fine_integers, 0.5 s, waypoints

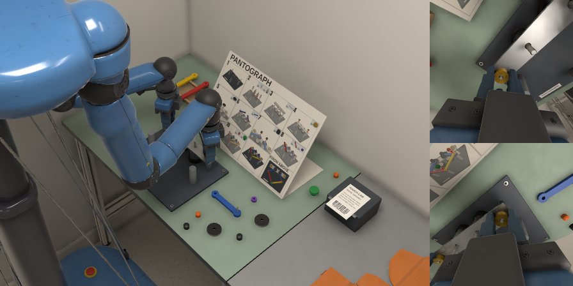R 462 -112 861, 0 0 -100, -47 -88 0, 26. L 462 88 861, 0 0 -100, -87 -50 0, 26. Base. Camera -340 -1011 2146, 47 51 -72, 74 -67 0
46229,-11215,86093,30458,-7569,48,2637,46248,8825,86061,27155,-15770,-27,2641,0,0,0

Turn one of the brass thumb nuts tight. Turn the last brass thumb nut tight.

46022,-11065,86154,25067,-18938,39,34,46278,8832,86147,18558,-25320,12,37,-19,5,3
